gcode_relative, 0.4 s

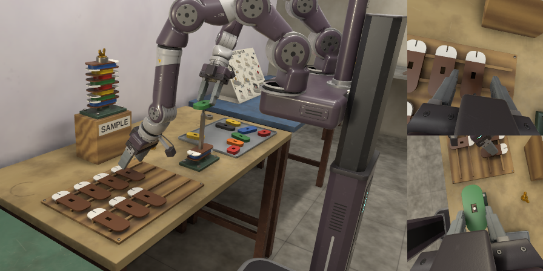R 355 107 1014, -1 49 -87, 100 1 -1, 41. L 454 378 848, 54 -1 -84, -1 -100 0, 65. Base. Camera -276 1169 1347, 48 -80 -35, -84 -53 7

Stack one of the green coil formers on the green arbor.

T1 G91 G1 X-1.0 Y-0.4 Z-25.1 A0.3 B-0.2 C0.1 S31.0
T2 G91 G1 X0.6 Y1.2 Z-15.9
